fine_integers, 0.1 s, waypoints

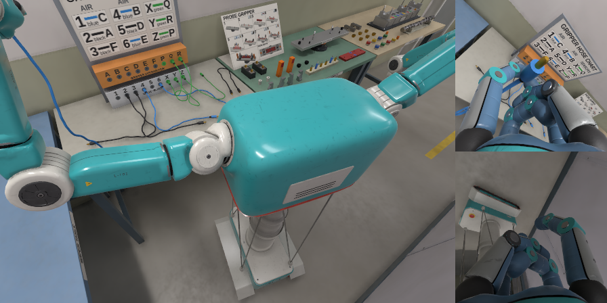R 165 -595 937, -29 -1 -96, -94 17 28, 0, tips 0 18 95, 15 0 123, 0 -16 67, -15 0 123. L 242 588 1425, 88 23 -43, 41 13 90, 0, tips 0 -18 95, 16 0 124, 0 16 67, 3 0 114. Base. Camera -329 333 1597, 59 -21 -78, -32 -95 1
16490,-59504,93737,18671,-22190,-2570,0,0,1802,9532,1536,0,12302,0,-1616,6670,-1537,0,12296,24170,58772,142522,13328,17588,11001,0,0,-1780,9525,1558,0,12432,0,1579,6716,259,0,11443,0,0,0

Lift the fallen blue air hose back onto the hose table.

16480,-59508,93734,18583,-22280,-2567,0,0,2295,8373,1528,0,12304,0,-1601,7542,-1529,0,12299,24161,58804,142522,13392,17690,10909,0,0,-2384,8485,319,0,11843,0,1658,7586,702,0,11179,1,-3,3
